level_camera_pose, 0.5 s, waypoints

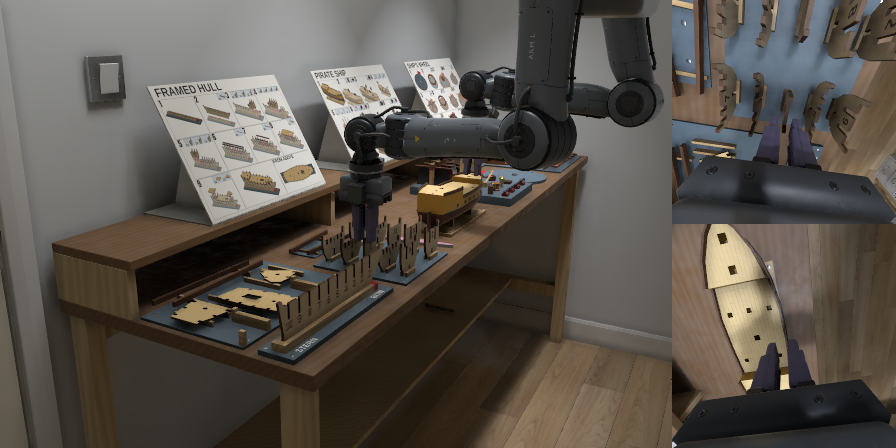R 340 334 1614, 0 100 0, 86 0 -51, 16. L 57 397 1273, 0 100 0, 86 0 -51, 16. Base. Camera 1277, 0 28 96, 100 1 0
R585584654500600500586500449016 L514599568500600500586500449016 B500500500

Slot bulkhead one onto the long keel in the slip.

L514603568500600500586500449000
